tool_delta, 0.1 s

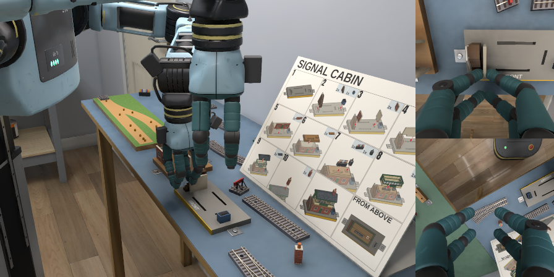R 10 218 494, 0 100 0, 5 0 100, 27, tips 19 -22 131, 19 22 131, -19 22 131, -19 -22 131. L -55 403 764, 1 100 1, 45 0 -89, 1, tips 19 9 130, 19 -9 131, -19 -6 131, -19 7 131. Base. Camera 1310, 0 38 93, 100 1 0

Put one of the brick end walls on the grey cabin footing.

R500500500500500500499t500500499i500500500m500500500r500500500 L500500500500500500505t500504499i500498500m500497500r500503499 B500500500
